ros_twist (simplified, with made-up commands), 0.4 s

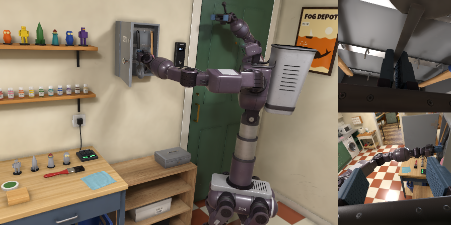R 336 -265 1117, 49 87 -4, 87 -49 -1, 94. L 826 9 839, 65 -73 22, 75 66 -2, 8. Camera 252 1934 1043, 16 -94 -29, -98 -19 7

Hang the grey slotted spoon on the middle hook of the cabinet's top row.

right_twist: {linear: {x: 0.000, y: 0.000, z: 0.000}, angular: {x: 0.00, y: 0.00, z: 0.00}}
right_gripper: {position: 0.094}
left_twist: {linear: {x: 0.000, y: 0.001, z: 0.000}, angular: {x: 0.00, y: 0.00, z: 0.00}}
left_gripper: {position: 0.042}
